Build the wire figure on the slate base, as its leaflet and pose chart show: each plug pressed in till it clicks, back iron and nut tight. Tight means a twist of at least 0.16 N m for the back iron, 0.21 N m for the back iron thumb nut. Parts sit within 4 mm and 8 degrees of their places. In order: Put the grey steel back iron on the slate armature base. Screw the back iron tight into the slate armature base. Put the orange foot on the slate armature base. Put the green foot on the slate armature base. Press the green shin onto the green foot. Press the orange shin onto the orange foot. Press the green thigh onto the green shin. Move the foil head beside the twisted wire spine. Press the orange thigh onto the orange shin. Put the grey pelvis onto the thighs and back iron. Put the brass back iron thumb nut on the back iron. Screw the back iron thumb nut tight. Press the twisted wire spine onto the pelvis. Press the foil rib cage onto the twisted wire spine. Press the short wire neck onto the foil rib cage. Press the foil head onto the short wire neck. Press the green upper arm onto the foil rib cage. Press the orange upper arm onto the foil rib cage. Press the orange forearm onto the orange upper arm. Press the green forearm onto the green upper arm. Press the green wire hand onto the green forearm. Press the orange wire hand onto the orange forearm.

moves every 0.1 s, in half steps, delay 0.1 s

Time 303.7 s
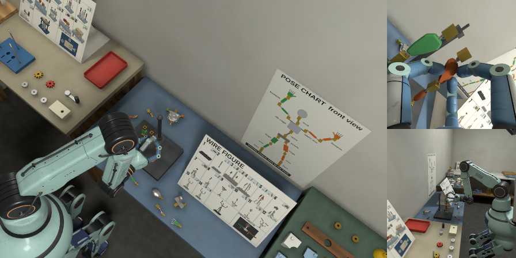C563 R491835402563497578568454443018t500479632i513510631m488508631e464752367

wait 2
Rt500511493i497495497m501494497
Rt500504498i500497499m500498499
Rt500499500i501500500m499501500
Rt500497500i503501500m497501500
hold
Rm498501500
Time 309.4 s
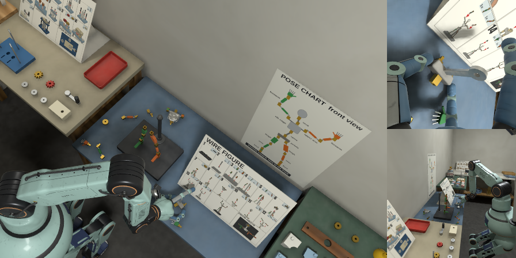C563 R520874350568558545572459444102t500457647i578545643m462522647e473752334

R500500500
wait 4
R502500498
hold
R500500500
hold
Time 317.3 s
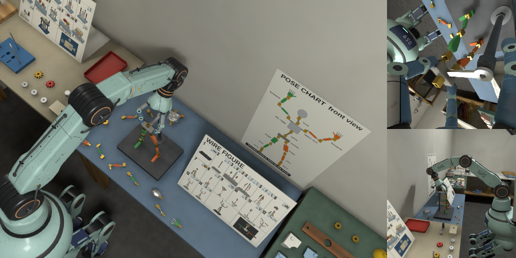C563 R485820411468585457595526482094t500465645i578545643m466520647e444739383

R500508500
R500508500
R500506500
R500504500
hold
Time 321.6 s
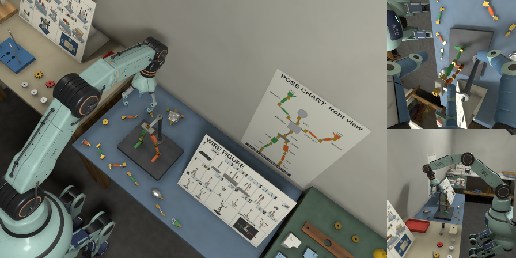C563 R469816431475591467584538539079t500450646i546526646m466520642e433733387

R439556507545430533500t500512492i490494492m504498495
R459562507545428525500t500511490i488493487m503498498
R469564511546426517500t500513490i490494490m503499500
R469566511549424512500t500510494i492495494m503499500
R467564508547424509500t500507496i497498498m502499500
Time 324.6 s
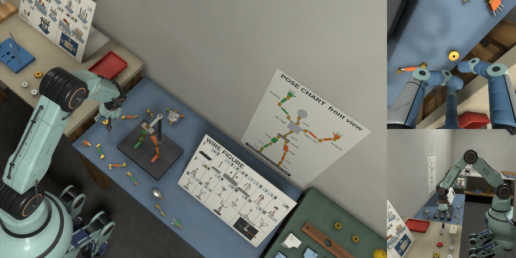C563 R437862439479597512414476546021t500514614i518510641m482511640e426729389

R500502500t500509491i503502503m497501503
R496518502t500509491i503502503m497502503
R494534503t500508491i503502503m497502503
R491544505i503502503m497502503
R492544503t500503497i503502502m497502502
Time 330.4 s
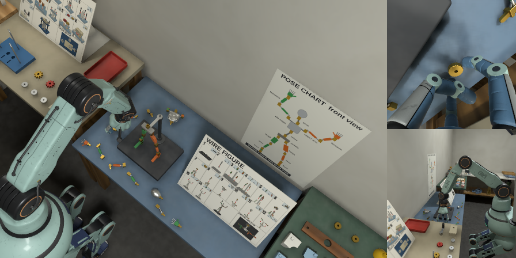C563 R446877433479597512414476546041t500529602i525514646m475514646e435740392

R500466500
R500476500
hold
hold
hold
R500490500
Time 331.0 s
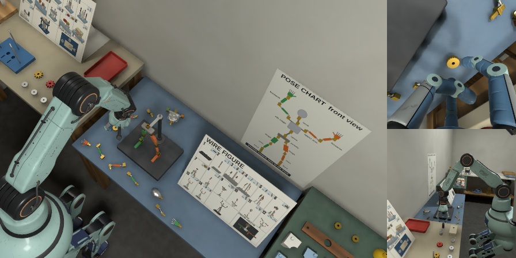C563 R446871433479597512414476546041t500529602i525514646m475514646e433736390

R500482500
R500478500
R500478500
R500486500
hold
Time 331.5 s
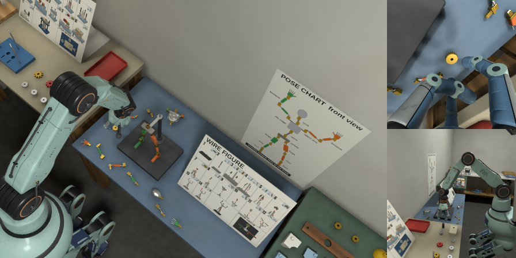C563 R446867433479597512414476546041t500529602i525514646m475514646e432733388

hold
hold
Rt500496510
Rt500490519
Rt500490519
Rt500488518
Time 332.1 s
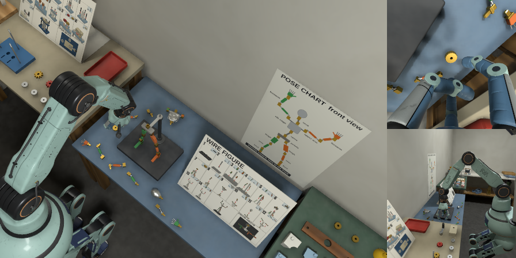C563 R446866433479597512414476546039t500525611i525514646m475514646e432732388

Rt500489510
Rt500490507
Rt500490506
Rt500490505
Rt500493502
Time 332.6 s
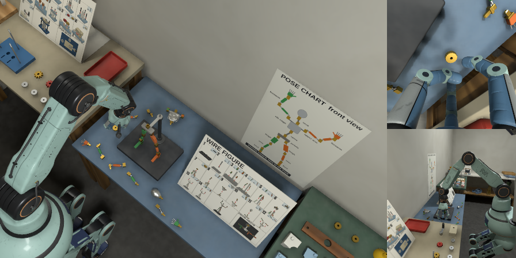C563 R446866433479597512414476546028t500509630i525514646m475514646e432732388

Rt500493502
Rt500493502
Rt500493502
R498500500500498500500t500482500i498499491m502499491
R498498502500486496500t500480498i499500487m501500487
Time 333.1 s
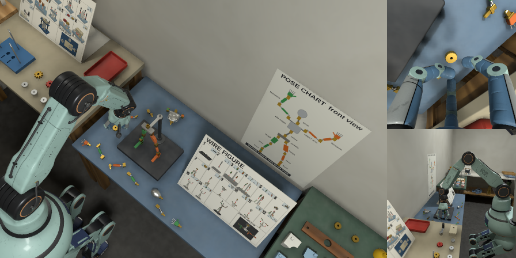C563 R446866433479597511414476546025t500496634i525514646m476514646e432732388

R496496502499472490500t500481498i499500488m500500488
R494494503500460486500t500488499i501501493
R494492503500450484500t500496498
R492492503498446484500t500499499
R492492503498446484500t500498501
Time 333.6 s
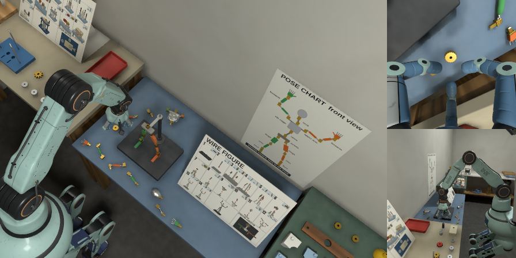C563 R445865434487599505402487514037t500475632i523513633m477513633e427730389

R494494503498448484500t500498501
R494494503497454488500
R496496502499464490500
R496496502499474492500
R498498500498484496500
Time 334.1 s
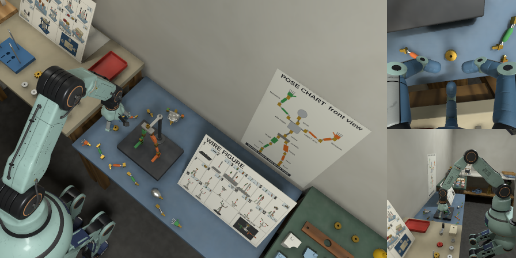C563 R444863434498600501404499473038t500473633i523513632m476513633e423729390

hold
hold
hold
R500520500
R500540500
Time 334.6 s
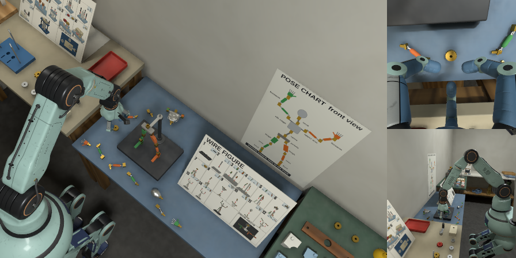C563 R444865434500600500405500468038t500473633i523513632m476513633e423730391

R500550502
R498550500
R498546500
R500540500
R502532500
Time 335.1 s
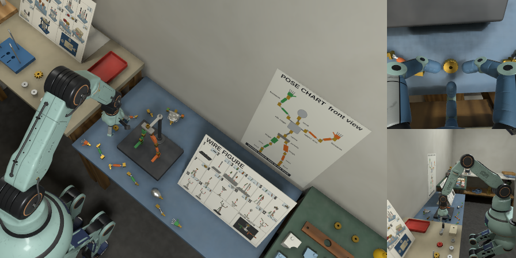C563 R443876434499600500405499468038t500473633i523513632m476513633e426737396

R500524500500500498500
R500512500
hold
hold
R500502500t500506500i496498500m505497499
hold
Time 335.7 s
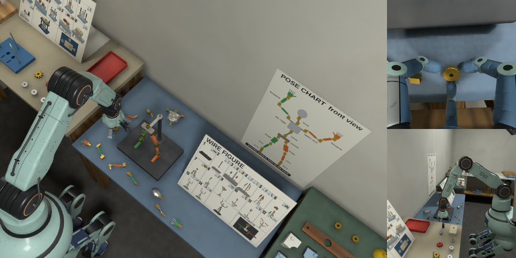C563 R444881435500600500405500468038t500473633i523513632m476513633e427741398

R500502498i496498500
Rt500503500i496497500m504498500
Rt500502500i496497500m504498500
Rt500503500i496497500m504498500
Rt500499500i499500500m501500500
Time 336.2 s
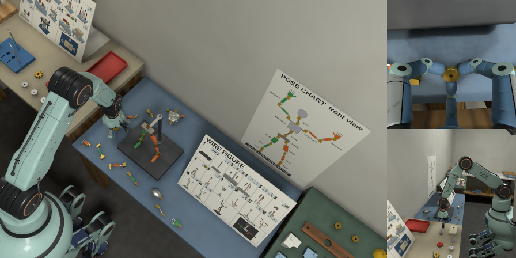C563 R444881434500600500405500468025t500479633i518510633m482510633e427741398

Rt500504497i493496495m507496495
Rt500509494i486493490m513492490
Rt500513491i482490486m518489486
Ri484491488m517490488
Rt500512493
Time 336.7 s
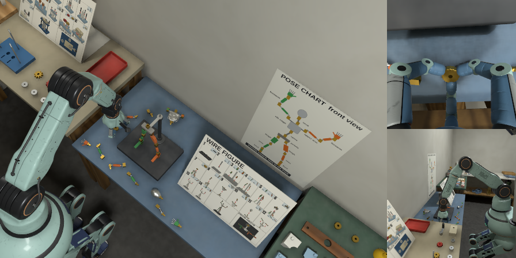C563 R444881434500600500405500468021t500481631i515509631m484509631e427741398

R500498500
R500496500
R500488500m515490489
R500478500
R500470500
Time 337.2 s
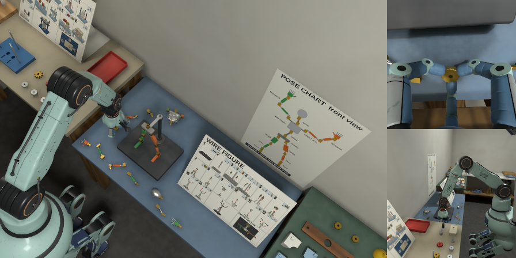C563 R444879434500600500405500468021t500481631i515509631m485509631e426740398

R500468502
R500478502
hold
hold
hold
R502474496502508500500
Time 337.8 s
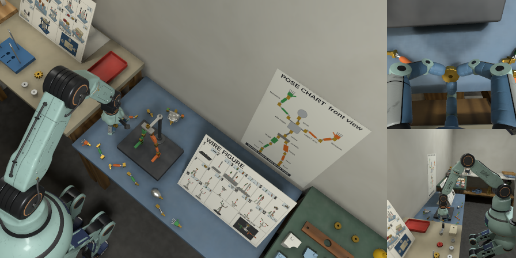C563 R444874434500600500405500468021t500481631i515509631m485509631e425736396

R509446491504518502500
R518420482506530503500
R525404475508536503500
R533392474504524498500
R539390474499504494500
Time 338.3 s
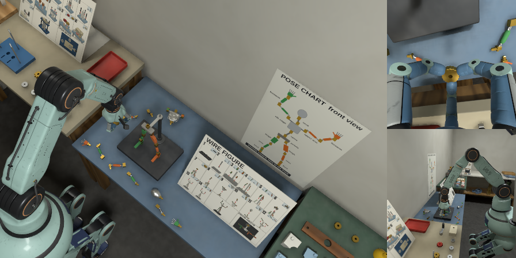C563 R448855430499600505400500490021t500481631i515509631m485509631e422720381

R551390480493482491500
R562396485491466491500
R575402492493468495500
R587408498494476501500
R591416498495488506500
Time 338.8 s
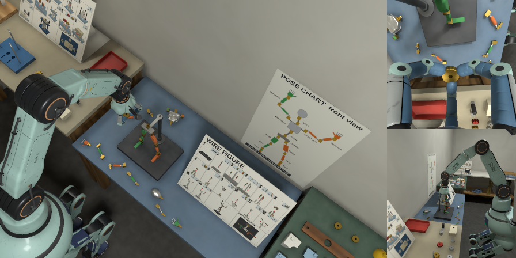C563 R462829426505600502404505473021t500481631i515509631m485509631e419712371

R589422496497496506500
R581434493500498504500i485490489m514489489
R571452492500500504500
R557482490
R539508490
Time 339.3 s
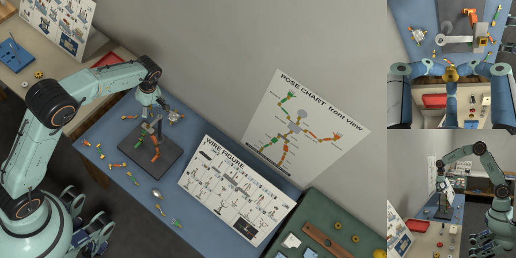C563 R484810424500600500405500468021t500480632i515509631m484509631e426714369

R521514492
hold
hold
hold
R508508499500498500500
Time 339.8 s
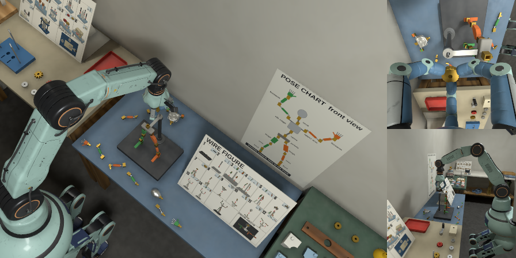C563 R490811422500600500405500468021t500480632i515509631m484509631e429716369

R517516496
R519520494
R515518496
R506514499
R502510500
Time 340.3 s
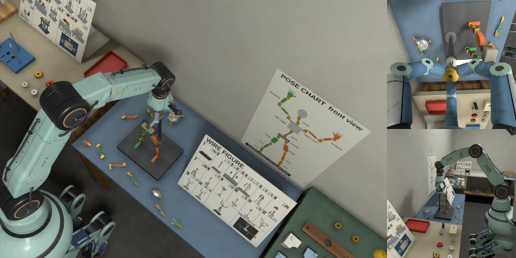C563 R493816421500600500406500467021t500480632i515509631m484509631e432719371

R500506500
hold
hold
Rt500512492i486489488m514489489
hold
R500504498500500498500
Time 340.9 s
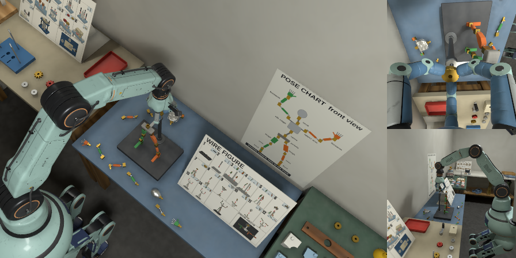C563 R493816421500600500406500467021t500480632i515508631m484509631e432719371

R498508498
R498510500
R500510500
R500512500
R500510500
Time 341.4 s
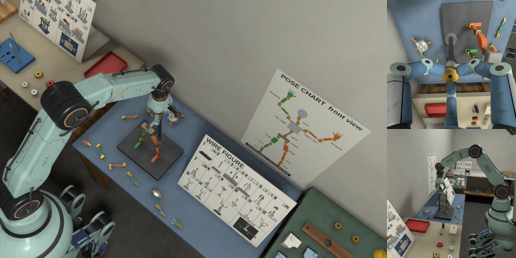C563 R493818421501600500406501467021t500480631i516508631m485509631e432719371

R500506500
R500504500
hold
hold
R500502500500544500500
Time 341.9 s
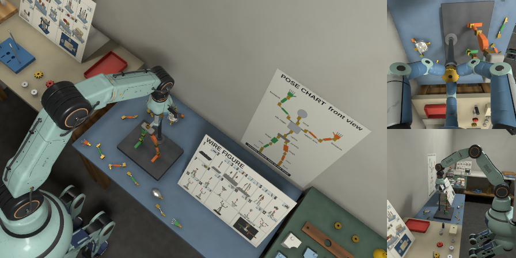C563 R493820421501600500406501467021t500480631i516508631m485509631e433720371

R500502500500590500500
R500502500500610500500m513488490
R500502500500610500500
R500502500500610500500
R500502500500610500500
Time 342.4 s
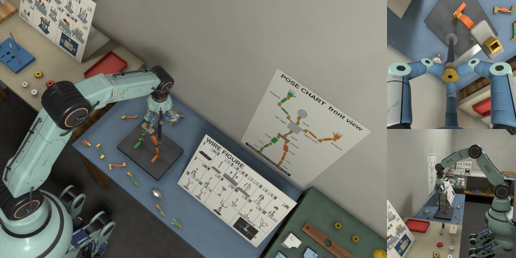C563 R493820421501600500412501548021t500480631i515508631m484508631e432719371

R500502498500608500500
R500502498500610500500
R500502498500610500500
R500502496500608500500
R498502496500610500500
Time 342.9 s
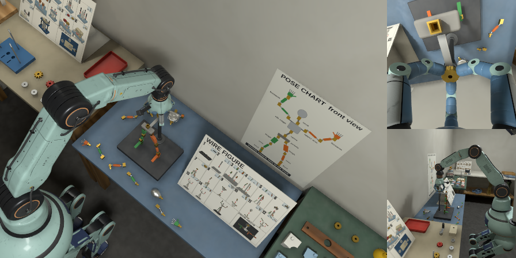C563 R494820422501600500495500600021t500480631i515508631m484508631e433720371

R498502496502610500500
R498502496502610500500
R496502496500610500500
R496500496500610500500
R496500498500608500500
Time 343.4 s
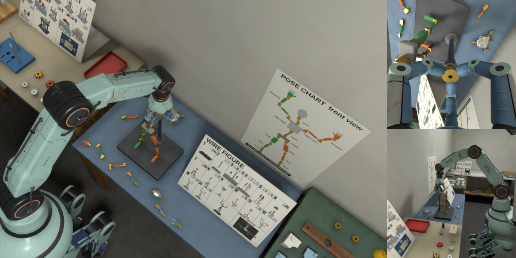C563 R494820421500600500588500548021t500481631i515508631m484509631e433720371

R496502498500610498500
R496502498500610498500
R494500497500608500500
R494500499500608500500
R494500499500610498500
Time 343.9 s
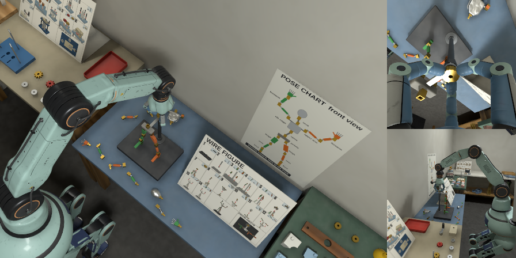C563 R494820421500600500586500449021t500481631i516508631m485509631e433720371

R494500499500608498500
R496500502500608498500
R496500502500610498500
R496500502500608498500
R496500502500608500500i485491489m512487489
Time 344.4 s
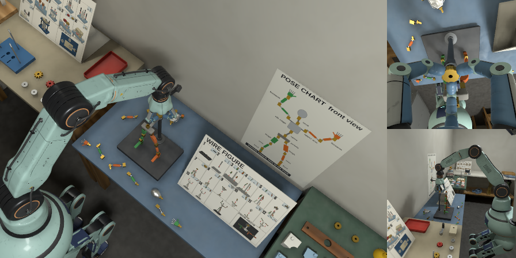C563 R494820421501600500503500400021t500480631i516508631m485509631e433720371

R498500502500610500500
R498500502500600498500
R498500502500564498500
hold
hold
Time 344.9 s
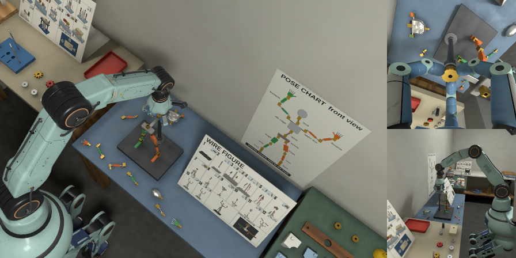C563 R493820421500600500438500422021t500480631i516508631m485508631e433720371

hold
Rt500506497i492495495m507493495
Rt500501500i499500500m501500500
Rt500498500i502501500m498501500
Rt500496500i503502500m497502500
R500502502
hold
Rt500500499m499500500
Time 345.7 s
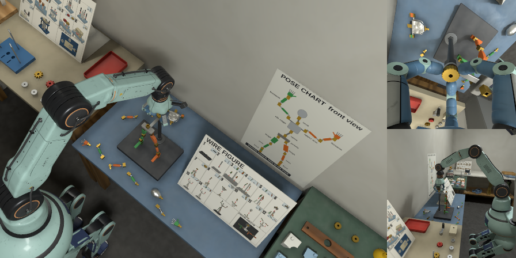C563 R493820421500600500438500422028t500476631i519510631m482510631e433720371

Rt500501500
R500500500500476500500t500501500
R500500500500432500500
R500500500500398500500
R500500500500390502500
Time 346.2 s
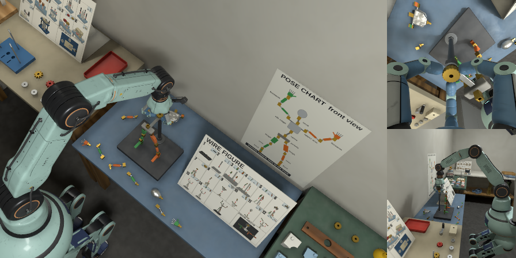C563 R493820421501600500467500406029t500477631i519510631m481510631e433720371

R500500500500388502500
R500500500500388500500
R500500500500390500500
R500500500500390500500
R500500500500388502500
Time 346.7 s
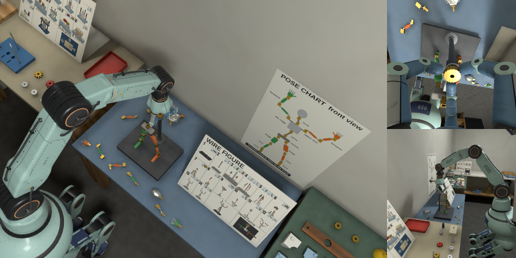C563 R493820421501600500565500424029t500477631i520510632m481510631e433720371

R500500500500388502500
R500500500500388500500i500499499
R500500500500386500500
R500500500500390502500
R500500500500390502500
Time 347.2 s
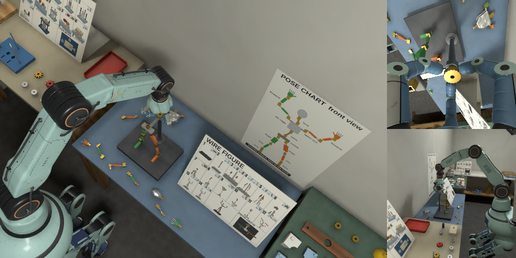C563 R493820421501600500598499519029t500477631i520510631m481510632e433720371

R500500500500388500500
R500500500500388500500
R500500500500388500500
R500500500500386500500
R500500500498388500500
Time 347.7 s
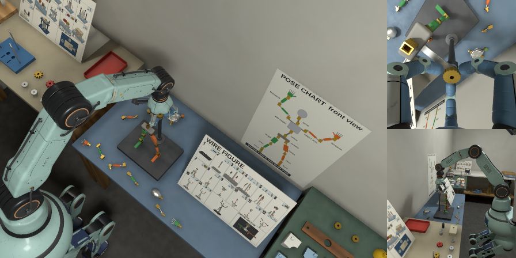C563 R493820421501600501533499594029t500477631i520510631m481510632e433720371

R500500500498388500500
R498500502500388502500
R498500500500388502500
R500500500500388500500
R500500500500388500500
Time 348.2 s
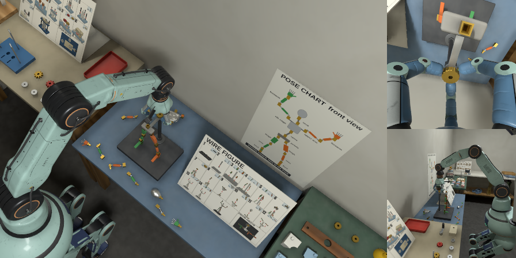C563 R493820421500600500435500576029t500477631i520510631m480510632e433720371

R500500500500390500500
R500500500500388500500i501501501m499501500
R500500500500388500500t500499501m498502501
R500500500500388500500i501502502
R500500500500414500500
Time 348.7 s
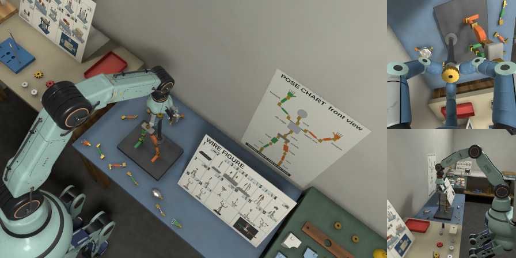C563 R493820421501600500404501471031t500476632i521511632m480511632e433720371

R500500500500458500500
hold
hold
Rt500505501i495498500m504498500
hold
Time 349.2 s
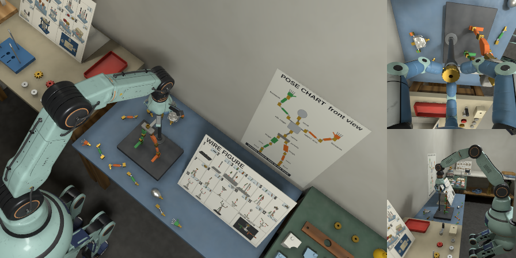C563 R493820421501600500411501454032t500476632i521512633m479512632e433720371

Rt500505500i495498500m504498500
Rt500499500i495497500m504498500
Ri500500499m504498500
R498500500500506500500t500502498i496497497m503498498
R500500500500514500500t500509495i490494492m509495493
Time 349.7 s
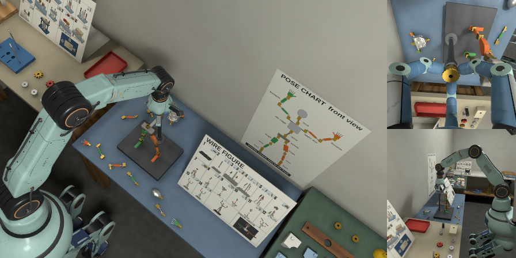C563 R493820421501600500410501455025t500477633i517510633m484509633e433720371

R500500500500532500500t500514492i483491488m514492489
R500500500500550500500t500511494i486493491m511493492
R500498500500576500500t500509495
R500498500500596500500
R500498500500604500500t500510494m512493491
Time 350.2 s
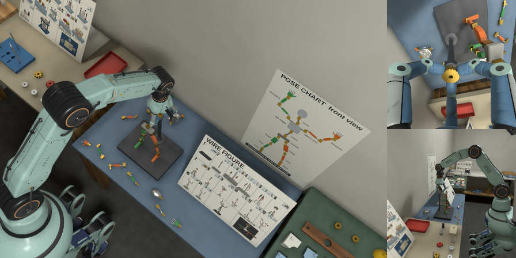C563 R493820421500600500401500511022t500480632i516509632m484509632e433720371

R498498500500606500500t500511493i485492490m514492490
R498498500500606500500t500512492i483491488m515491488
R500498498500606500500t500513492i483491487m516490487
R500498498500606498500m516490488
R500498500500608498500i483492488
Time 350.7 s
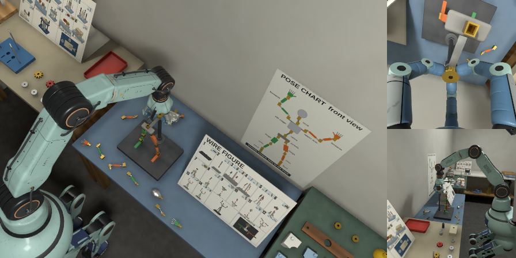C563 R494820421500600500446500584021t500480632i515508632m484509631e433720371

R498498500500608500500
R498498498500608500500
R498498498500608500500
R498498498500608500500
R498498498500608500500t500512493m516489487
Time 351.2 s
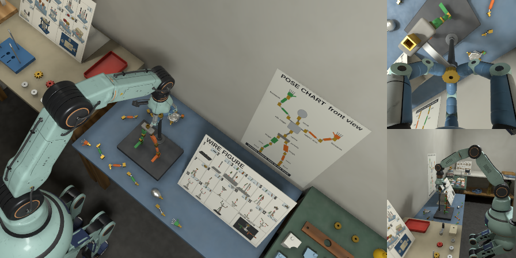C563 R494820421500600500543500590021t500481632i515509632m484510632e433720371

R498498498500606498500
R498498498500606498500
R498498498500606500500
R498498498500608500500
R498498498500606498500
